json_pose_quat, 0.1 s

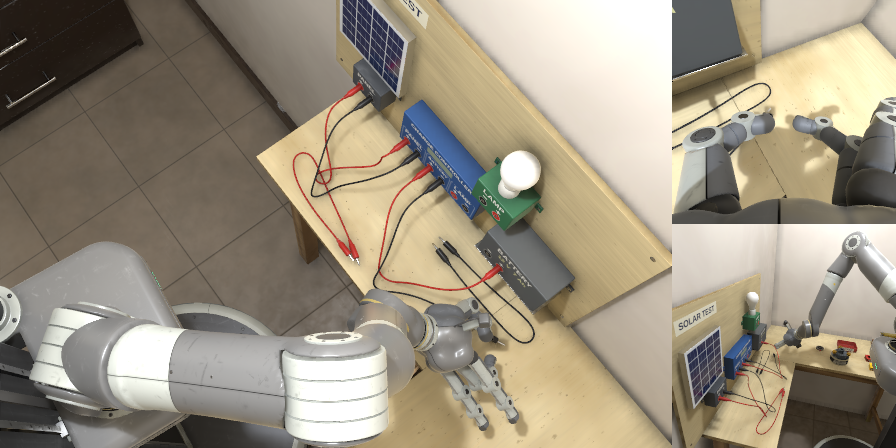R 597 -261 87, 60 -43 -67, -47 -87 13, 21, tips 0 -24 158, 30 122 159, 0 21 160, -30 125 157. Base. Camera 272 -275 1388, 15 26 -95, 85 -52 0
{"arm": {"position": [0.597, -0.261, 0.087], "rotation": [0.156, 0.893, -0.201, 0.372], "gripper": 0.021, "thumb": [0.000, -0.024, 0.158], "index": [0.030, 0.122, 0.159], "middle": [0.000, 0.021, 0.160], "ring": [-0.030, 0.125, 0.157]}, "base": [0.000, 0.000, 0.000]}

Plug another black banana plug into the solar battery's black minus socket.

{"arm": {"position": [0.611, -0.252, 0.045], "rotation": [0.174, 0.881, -0.204, 0.391], "thumb": [0.000, -0.023, 0.158], "index": [0.030, 0.126, 0.155], "middle": [0.000, 0.022, 0.161]}}
